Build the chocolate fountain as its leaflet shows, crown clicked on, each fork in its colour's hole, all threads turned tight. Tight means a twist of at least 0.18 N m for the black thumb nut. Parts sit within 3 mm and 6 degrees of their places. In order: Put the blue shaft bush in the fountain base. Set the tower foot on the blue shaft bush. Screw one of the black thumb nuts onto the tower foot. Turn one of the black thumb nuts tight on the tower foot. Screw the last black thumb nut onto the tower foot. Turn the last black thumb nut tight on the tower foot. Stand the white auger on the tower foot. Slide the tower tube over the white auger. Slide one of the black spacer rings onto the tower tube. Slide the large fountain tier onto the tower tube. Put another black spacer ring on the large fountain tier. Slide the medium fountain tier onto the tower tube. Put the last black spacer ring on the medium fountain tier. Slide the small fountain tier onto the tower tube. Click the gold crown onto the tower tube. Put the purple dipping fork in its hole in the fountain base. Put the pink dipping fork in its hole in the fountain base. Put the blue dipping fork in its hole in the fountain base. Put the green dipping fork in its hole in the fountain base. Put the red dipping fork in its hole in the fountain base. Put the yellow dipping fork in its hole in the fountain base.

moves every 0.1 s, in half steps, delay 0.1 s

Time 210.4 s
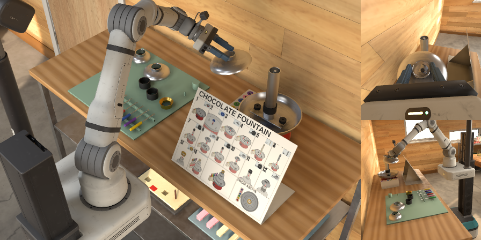C544 R535769613582547468464499407049e454697557

R609470439
R605482444
R592492451
R569502462
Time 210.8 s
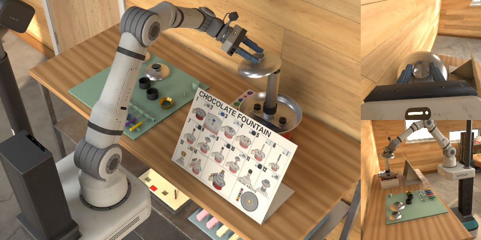C544 R562763599582546465460500408049e464697551

R547508476
R524508490
R508504497
R501502499
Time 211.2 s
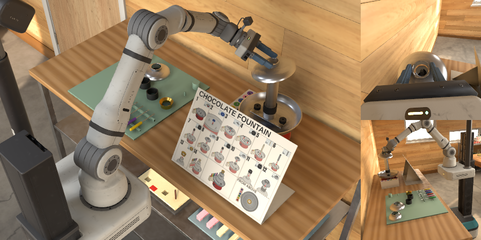C544 R571764594582546465461500408049e470698549

hold
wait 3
R500500500
R500504500
R500506500
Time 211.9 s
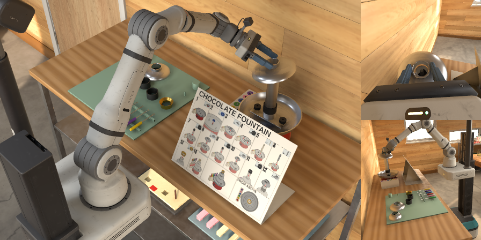C544 R571765594582546465461500408049e470698549

R501508499
R503506497
R504502496
R507500496
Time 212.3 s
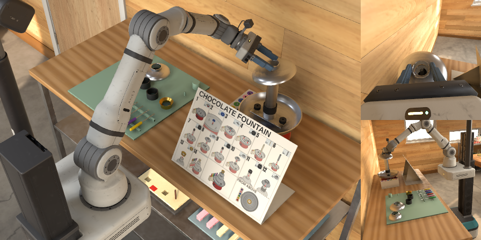C544 R572767594582546465461500408049e471699550

R507500496501500501500
R507502496506500509500
R507504496510500518500
R504506496510500524500
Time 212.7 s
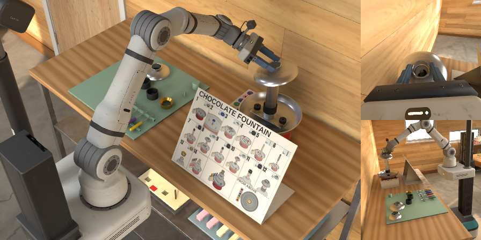C544 R573768593580549466461500408049e471699549

R503508497508500523500
R500510500508500517500
R499508501507500513500
R499506501504500510500
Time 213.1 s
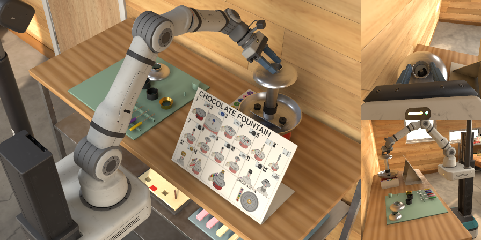C544 R574770593571563470461500408049e473699547

hold
hold
hold
hold
hold
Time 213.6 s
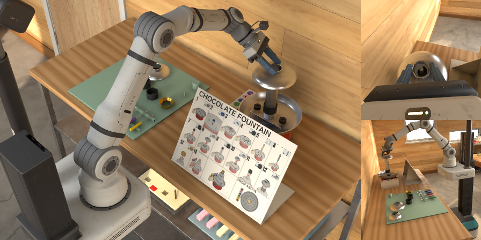C544 R574771593568567471461500408049e474699547

R499510499
R499524499
R500544500
R500560500
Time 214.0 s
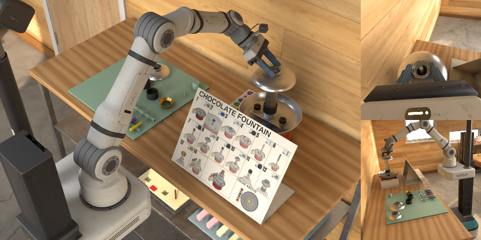C544 R574774593568567471461500408049e474700547

R499572499
R499574499
R497574500
R499572501
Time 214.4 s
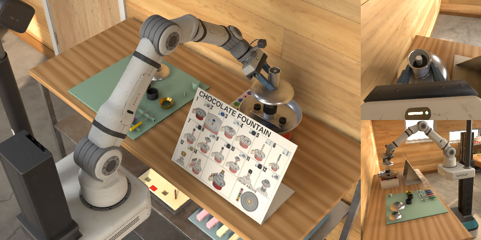C544 R574790593568567471460500408049e478704551

R499568501
R500560500
R499542499
R499526499
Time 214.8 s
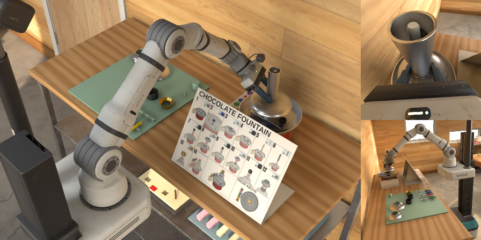C544 R574805593568567471460500408049e481710555

R499514499
R500508500
hold
hold
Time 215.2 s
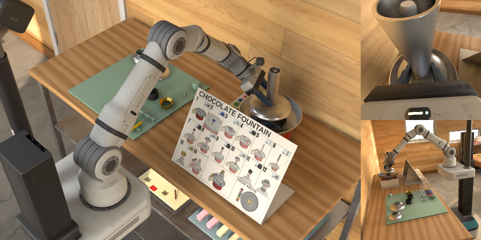C544 R574807593568567471460500408049e483712556

R500500500
hold
hold
hold
R500498500
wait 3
R500500500500500500512
hold
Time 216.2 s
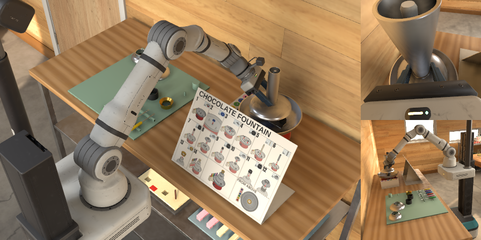C544 R574807593568567471460500408049e482712556

hold
hold
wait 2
R493496501
R483490506
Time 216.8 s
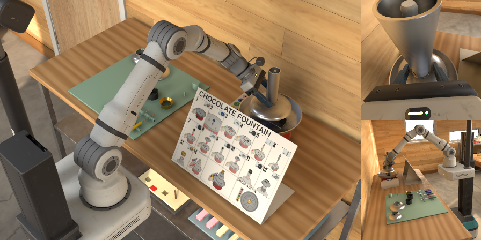C544 R574807593568567471460500408061e483712556

R465480515
R448474524
R424478537501500501500
R407490545501500501503
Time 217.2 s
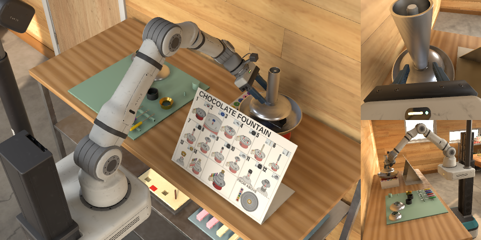C544 R567804596568567471461500408061e478709556

R394504555500502503500
R387518559500502503500
R385526560501500504500
R384530559503500506500
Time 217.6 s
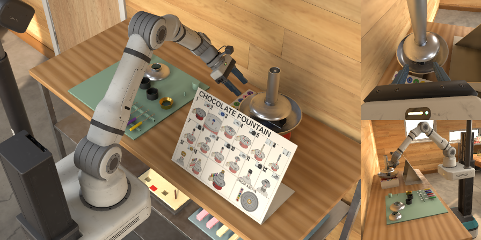C544 R544804607567568471460500408064e467706562

R384532559503502506500
R384532559501502504500
R385532560501502504500
R385534560503502506500
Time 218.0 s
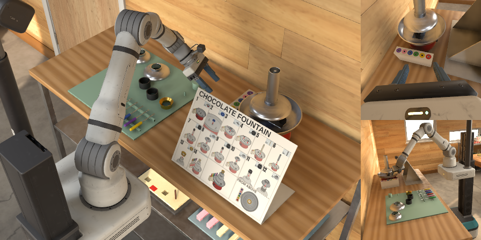C544 R518811620565570471459500409064e455709570

R385534560503500506500
R387534559501500504500
R387536559501500504500
R387538559501500504500
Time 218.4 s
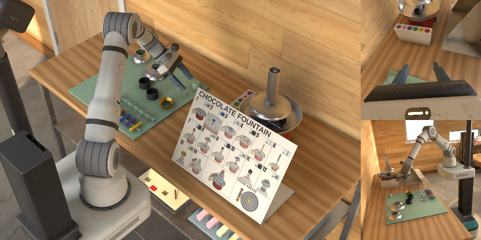C544 R496817632563572472459500409064e443716579

R390540556
R398544553501500501500
R416544544
R439540532
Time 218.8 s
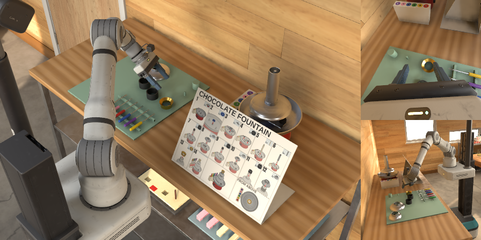C544 R469827645562574472459500409064e431728587

R465530518
R484518507
R496508501
hold
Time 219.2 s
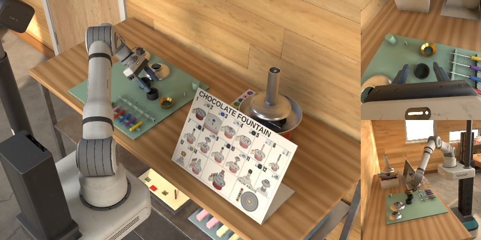C544 R460834650561574472459500409064e426736591

hold
hold
hold
R500504500
R500512500
